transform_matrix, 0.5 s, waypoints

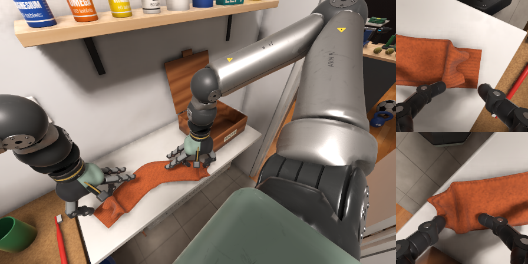R 351 -305 883, 5 4 -100, 72 69 6, 41, tips 0 -30 145, 23 101 131, 0 29 147, -23 101 131. L 442 -12 915, 0 0 -100, -19 98 0, 41, tips 0 30 145, 23 -100 132, 0 -28 146, -23 -100 132. Base. Camera 111 -63 1366, 50 -52 -69, -72 -70 0
right matrix: -0.696 0.716 0.047 0.351 0.718 0.695 0.042 -0.305 -0.003 0.063 -0.998 0.883; gripper: 0.041; thumb: 0.000 -0.030 0.145; index: 0.023 0.101 0.131; middle: 0.000 0.029 0.147; ring: -0.023 0.101 0.131
left matrix: -0.983 -0.185 -0.002 0.442 -0.185 0.983 -0.002 -0.012 0.003 -0.001 -1.000 0.915; gripper: 0.041; thumb: 0.000 0.030 0.145; index: 0.023 -0.100 0.132; middle: 0.000 -0.028 0.146; ring: -0.023 -0.100 0.132
base: 0.000 0.000 0.000

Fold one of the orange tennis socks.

right matrix: -0.696 0.716 0.050 0.349 0.718 0.695 0.044 -0.304 -0.003 0.066 -0.998 0.859; gripper: 0.042; thumb: 0.000 -0.031 0.145; index: 0.023 0.104 0.128; ring: -0.023 0.104 0.128
left matrix: -0.984 -0.177 -0.003 0.439 -0.177 0.984 -0.002 0.057 0.004 -0.001 -1.000 0.934; gripper: 0.042; thumb: 0.000 0.031 0.145; index: 0.023 -0.103 0.129; middle: 0.000 -0.029 0.146; ring: -0.023 -0.104 0.128
